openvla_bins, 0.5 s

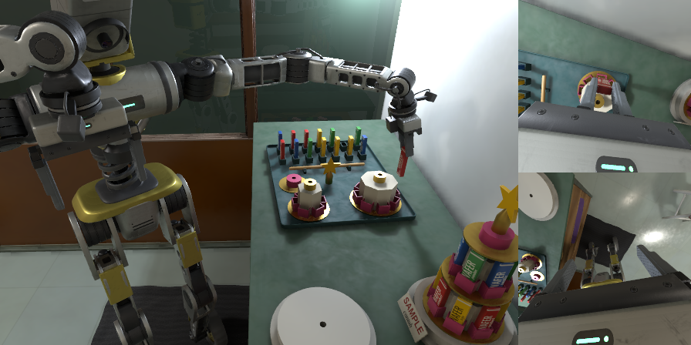R -237 19 536, 2 84 55, -82 33 -47, 110. L 425 -67 1028, 30 78 54, 7 55 -83, 25. Base. Camera 1525, -2 -84 -55

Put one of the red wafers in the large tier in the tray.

128 128 128 128 128 128 255 127 170 155 129 127 126 53 128 128 128
